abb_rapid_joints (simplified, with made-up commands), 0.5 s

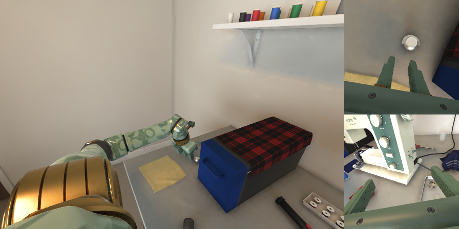R joints -52 33 58 117 -61 68 -104, 296 -452 157, 79 55 -26, 57 -82 0, 106. L joints 6 62 10 100 -150 91 -11, 470 538 50, 36 7 -93, 21 -98 1, 26. Torso joints 250. Base. Head 63 27. Camera 146 81 554, 41 79 -46, 89 -46 0
T_ROB_R: MoveAbsJ [-51.7,32.7,58.1,117.3,-61.2,67.9,-103.7], v10, fine, tool0;
T_ROB_R: g_MoveTo 105.5;
T_ROB_L: MoveAbsJ [5.5,61.5,9.9,99.7,-149.8,90.9,-10.6], v10, fine, tool0;
T_ROB_L: g_MoveTo 26.1;
Set_torso [250.0];
Set_base [0.0,0.0,0.0];
Set_head [62.7,27.3];

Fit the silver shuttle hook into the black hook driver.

T_ROB_R: MoveAbsJ [-51.7,32.8,57.9,117.1,-61.3,67.9,-103.8], v10, fine, tool0;
T_ROB_L: MoveAbsJ [-9.0,41.1,25.4,108.9,-153.9,59.4,-9.9], v200, fine, tool0;
T_ROB_L: g_MoveTo 47.0;
Set_torso [251.0];
Set_base [0.0,-0.1,0.0];
